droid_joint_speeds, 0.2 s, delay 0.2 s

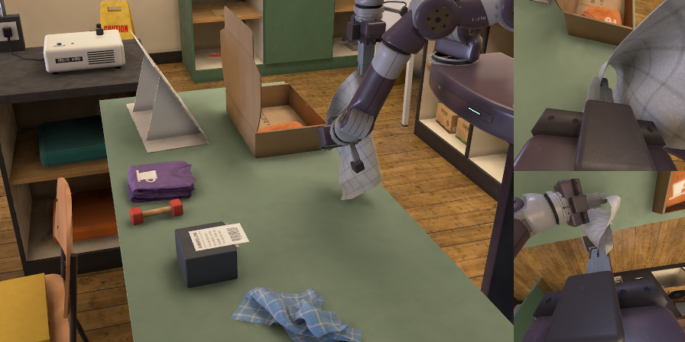R joints -20 0 22 107 0 52 19, 364 -82 335, -1 0 -100, 1 -100 0, 2. L joints -17 40 45 72 88 49 -149, 443 -105 135, -1 -79 -61, -100 -1 2, 4. Torso joints 803. Base. Camera 974 1241 815, -22 -86 -47, -97 25 -1

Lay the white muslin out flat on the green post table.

[0.00, 0.00, 0.00, 0.00, 0.00, 0.00, 0.00, 0.96, -0.01, 0.00, 0.00, 0.00, 0.00, 0.00, 0.01, 1.00, 0.000, 0.000, 0.000, 0.00]
